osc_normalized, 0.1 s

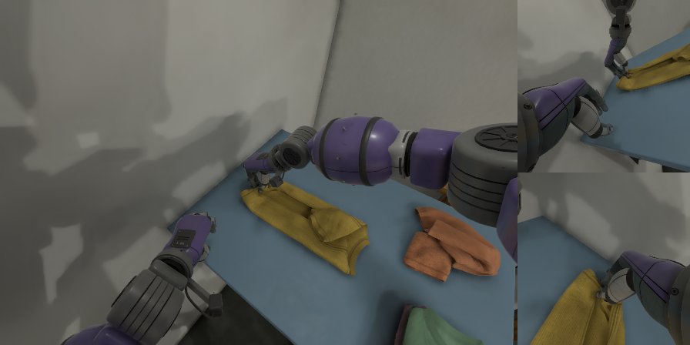R 552 69 35, -1 -1 -100, 51 86 -2, 0, tips 16 39 124, 21 52 126, 4 45 125, -13 47 122. L 366 155 64, 34 2 -94, -94 -5 -34, 27, tips 15 -26 125, 21 -68 125, 4 -68 126, -12 -68 122. Base. Head 8 48. Camera 152 11 544, 66 9 -74, 14 -99 0

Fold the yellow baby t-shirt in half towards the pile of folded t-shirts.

[-0.015, -0.024, 0.047, 0.019, -0.004, 0.000, 0.99, 0.000, 0.000, 0.000, 0.000, 0.000, 0.000, 0.000, 0.000, 0.000, 0.000, 0.000, 0.000, 0.000, 0.000, 0.000, 0.000, 0.000, 0.000, 0.44, 0.000, 0.000, 0.000, 0.000, 0.000, 0.000, 0.000, 0.000, 0.000, 0.000, 0.000, 0.000, 0.000, 0.000, 0.000, 0.000, 0.000]
